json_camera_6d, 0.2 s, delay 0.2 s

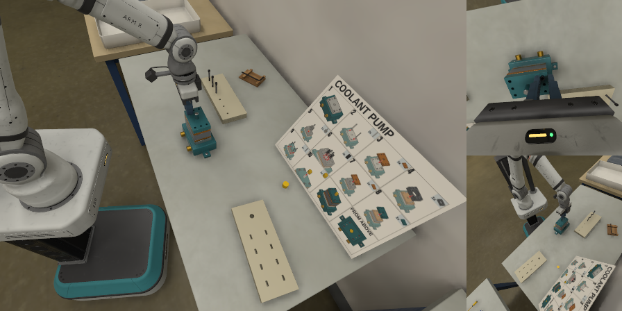R -144 -152 780, -5 55 84, -36 -79 49, 16. Base. Camera 693, 5 -56 -83
{"arm": {"position": [-0.144, -0.152, 0.780], "rotation": [-0.932, 0.273, -0.239, -0.359, -0.792, 0.495], "gripper": 0.016}, "base": [0.000, 0.000, 0.000]}

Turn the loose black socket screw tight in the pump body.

{"arm": {"position": [-0.151, -0.139, 0.772], "rotation": [-0.932, 0.274, -0.236, -0.358, -0.792, 0.494], "gripper": 0.013}, "base": [0.000, 0.000, 0.000]}
